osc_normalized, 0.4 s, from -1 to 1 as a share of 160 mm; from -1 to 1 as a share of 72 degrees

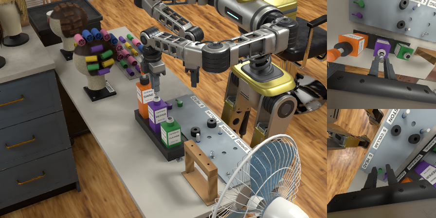R 246 -67 937, 0 0 -100, 71 71 0, 25. L 447 -8 1012, 0 0 -100, 0 100 0, 15. Base. Camera 1038 1428 1979, -32 -76 -57, -90 44 -7

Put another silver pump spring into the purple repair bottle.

[0.000, 0.000, 0.000, 0.000, 0.000, 0.000, 0.54, -0.005, 0.002, -0.073, 0.000, 0.000, 0.000, 0.81, 0.000, 0.000, 0.000]
